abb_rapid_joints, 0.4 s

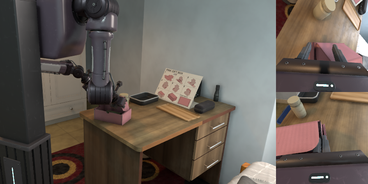R joints -8 4 -29 85 31 -25 11, 521 -119 112, 79 -8 -61, -13 -99 -4, 2. L joints 22 13 -20 64 -44 -27 61, 602 67 138, 43 -53 -73, -15 -84 53, 62. Torso joints 878. Base. Camera -709 -655 610, 90 32 -29, 35 -94 4
T_ROB_R: MoveAbsJ [-8.4,3.5,-28.8,85.0,30.6,-24.7,10.8], vmax, fine, tool0;
T_ROB_R: g_MoveTo 2.0;
T_ROB_L: MoveAbsJ [21.5,13.2,-20.2,64.1,-44.0,-27.3,60.7], vmax, fine, tool0;
T_ROB_L: g_MoveTo 61.6;
Set_torso [878.5];
Set_base [0.0,0.0,0.0];

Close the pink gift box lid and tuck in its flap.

T_ROB_R: MoveAbsJ [-8.2,3.5,-28.7,84.8,30.2,-25.1,10.9], vmax, fine, tool0;
T_ROB_R: g_MoveTo 0.0;
T_ROB_L: MoveAbsJ [32.8,7.8,-19.1,39.1,-53.3,-17.4,57.0], vmax, fine, tool0;
Set_base [-0.1,0.0,0.0];
